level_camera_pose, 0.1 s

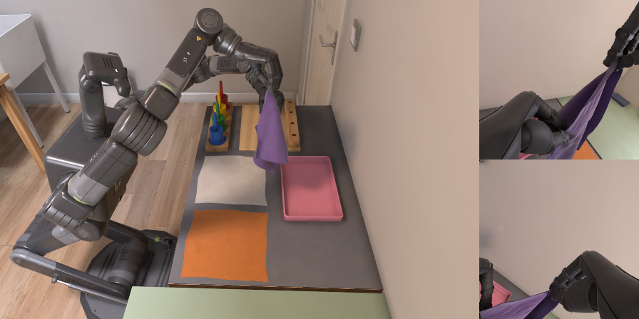R 68 454 790, 30 92 -25, 94 -33 -5, 0, tips 16 45 124, 22 54 127, 5 50 126, -12 46 122, -28 49 109. L 57 589 842, -31 47 -83, -94 1 35, 0, tips 16 -41 125, 24 -49 125, 6 -48 125, -10 -43 56, -22 -41 51. Base. Camera 891, -2 67 74, 100 4 0
R517614447530592475594467495000t500500500i500500500m500500500r500500500l500500500 L514647460469547417406501535000t500500500i500500500m500500500r500500500l500500500 B500500500

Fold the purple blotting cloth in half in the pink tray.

R517613448530591473594467494000t503532483i497478490m501488494 L514648458468544416406500535000t502475488i496511495m499508494r500501502l500500501
